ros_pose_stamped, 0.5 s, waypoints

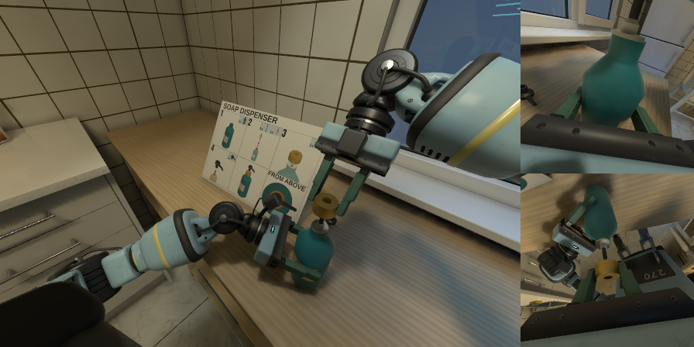R 470 24 241, -58 20 -79, -33 -94 0, 40. L 466 17 82, 9 -96 -25, -100 -9 0, 75. Base. Camera 211 35 472, 74 32 -60, 40 -92 0
right_pose: {position: {x: 0.4699, y: 0.0237, z: 0.2408}, orientation: {x: -0.933, y: 0.157, z: 0.320, w: 0.056}}
right_gripper: {position: 0.0400}
left_pose: {position: {x: 0.4664, y: 0.0168, z: 0.0823}, orientation: {x: 0.585, y: -0.534, z: 0.452, w: 0.411}}
left_gripper: {position: 0.0748}
base: {forward: 0.0000, left: 0.0000, turn_left: 0.000}

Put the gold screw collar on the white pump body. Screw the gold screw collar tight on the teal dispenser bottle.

right_pose: {position: {x: 0.4725, y: 0.0228, z: 0.1937}, orientation: {x: -0.933, y: 0.158, z: 0.318, w: 0.054}}
right_gripper: {position: 0.0302}
left_pose: {position: {x: 0.4664, y: 0.0168, z: 0.0823}, orientation: {x: 0.585, y: -0.533, z: 0.452, w: 0.411}}
left_gripper: {position: 0.0669}
